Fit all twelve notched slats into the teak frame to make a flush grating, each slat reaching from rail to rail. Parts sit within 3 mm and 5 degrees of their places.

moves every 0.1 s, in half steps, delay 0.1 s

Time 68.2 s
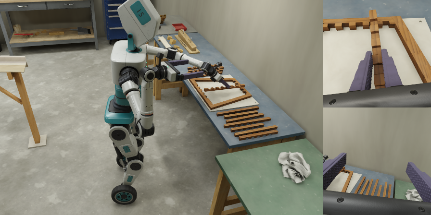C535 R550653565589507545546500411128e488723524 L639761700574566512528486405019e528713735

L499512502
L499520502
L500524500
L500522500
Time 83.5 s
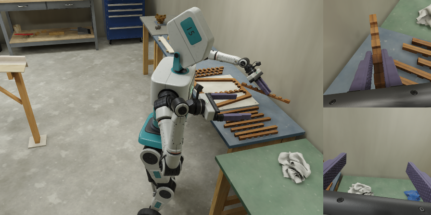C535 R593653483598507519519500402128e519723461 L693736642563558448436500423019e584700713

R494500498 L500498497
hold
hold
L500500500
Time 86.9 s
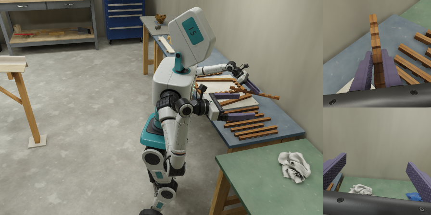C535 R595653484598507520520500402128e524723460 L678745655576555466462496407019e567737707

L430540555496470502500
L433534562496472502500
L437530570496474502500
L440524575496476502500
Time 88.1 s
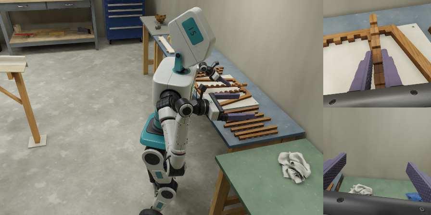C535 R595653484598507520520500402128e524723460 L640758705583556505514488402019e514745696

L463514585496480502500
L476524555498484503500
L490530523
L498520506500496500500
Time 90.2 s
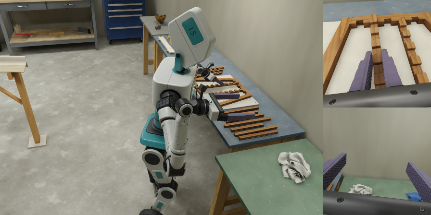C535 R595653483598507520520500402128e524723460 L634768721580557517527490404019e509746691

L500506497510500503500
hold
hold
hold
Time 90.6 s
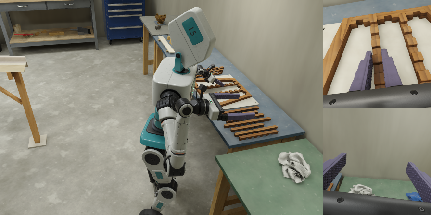C535 R595653484598507520520500402128e524723460 L634769721579558522528499404019e509747689

L500506500
L500512500502502501500
L501514498
L501512498
L500508500501500498500
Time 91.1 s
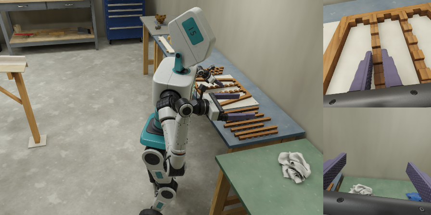C535 R595653484598507520520500402128e524723460 L634771721578558522527500404019e509748689

L500504500500500500510
L500502500500500500500
hold
hold
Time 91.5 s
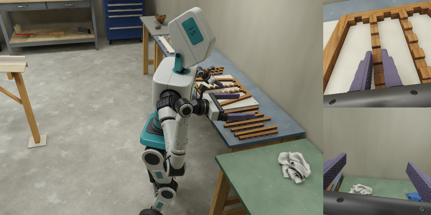C535 R595653484598507520520500402128e524723460 L634772721579558522527500404019e509748688

hold
hold
L500496500
L500482500
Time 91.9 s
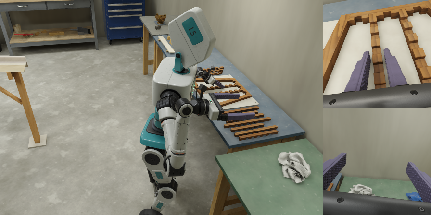C535 R595653484598507520520500402128e524723460 L634773721579558522527500404029e509748688

L499464504
L494452531498498506500e507468543
L488446561497498510505e513452563
L480452578497498510500
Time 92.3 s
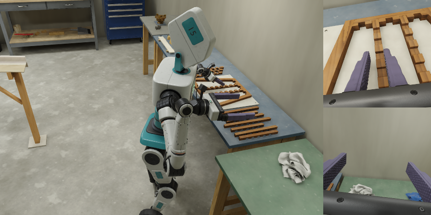C535 R595653483598507520520500402128e524723460 L633765724578559522528500404029e510745693

L474462586498498506500
L465472589499498502500
L456482590
L448490588501496498500e489500494
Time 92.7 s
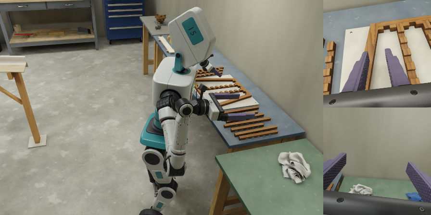C535 R595653484598507520520500402128e524723460 L627757742574563522529499404034e510736702

L442496586502496497500e497516485
L438506581502498494500e493514482
L438512574502498494500e490506487
L448514561503498492500
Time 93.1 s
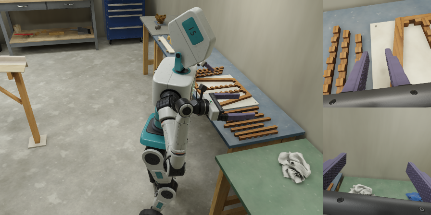C535 R595653484598507520520500402128e524723460 L614756761576561523530499405034e508737700

L465514546505498494500
L482510524
L494502508501500498500
L499500502
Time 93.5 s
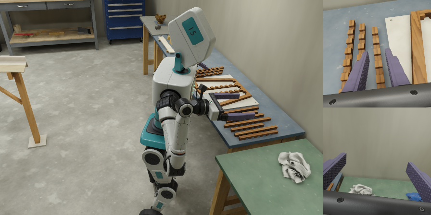C535 R595653484598507520520500402128e524723460 L606758771578557525531500405034e507738698

hold
L503504500
L516518505
L530536510500498503500
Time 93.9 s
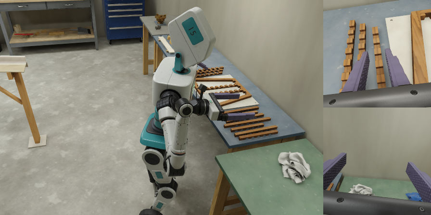C535 R595653484598507520520500402128e524723460 L606759771578557525531500405034e507738698

L528544509
L516544505
L506540502
L502536501
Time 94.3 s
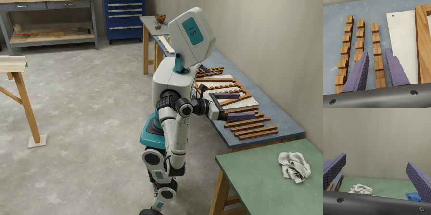C535 R595653484598507520520500402128e524723460 L611767773577558526531500405034e512740699

L500530500
L500522500
L498512499
hold
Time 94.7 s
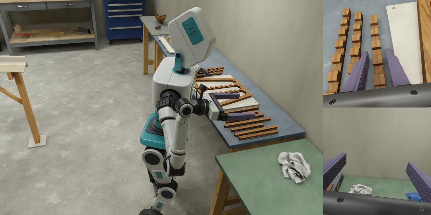C535 R595653484598507520520500402128e524723460 L612774774577558526531500405034e513743697

L500500500
L500500500500500500466
hold
hold
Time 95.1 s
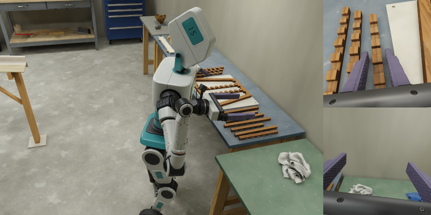C535 R595653484598507520520500402128e524723460 L611775773577558526531500405033e513743697

hold
hold
hold
L500482500
L501464498
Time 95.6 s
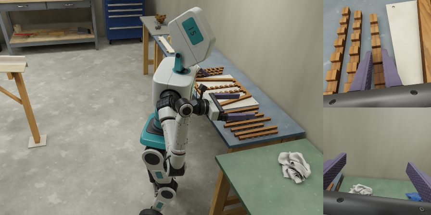C535 R595653484598507520520500402128e524723460 L611774773577558526532500405019e513743697

L506446492498500503500
L512432484496500505500e497474523
L524432465492502507500e502474524
L538438451491502506500
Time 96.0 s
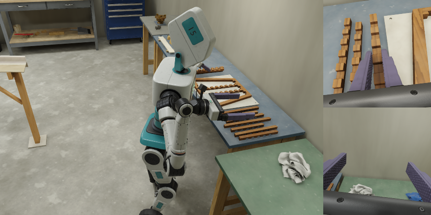C535 R595653484598507520520500402128e524723460 L613762771576560525532499405019e512738700

L545448438492502504500
L547456432492502504500
L547466425492502504500
L547476422493502502500
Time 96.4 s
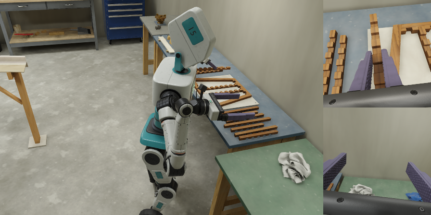C535 R595653484598507520520500402128e524723460 L623750756574565520531494405019e514734705

L543484417493502500500
L540492415
L534502413496502499500
L528512411494502498500
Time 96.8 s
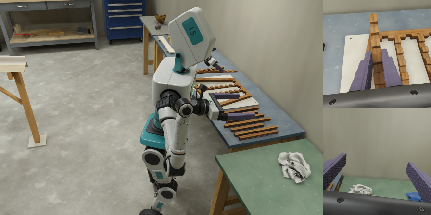C535 R595653484598507520520500402128e524723460 L633748738573566517530491405019e517733707

L520524412495502496500
L512536416498502493500
L504546422500502490500
L497552432500500490500
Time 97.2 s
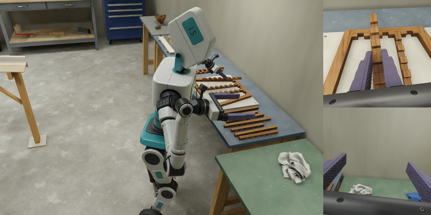C535 R595653484598507520520500402128e524723460 L637754719576563515529487405019e517738703

L496548456500500490500
L500538480500500493500
L501522496
hold
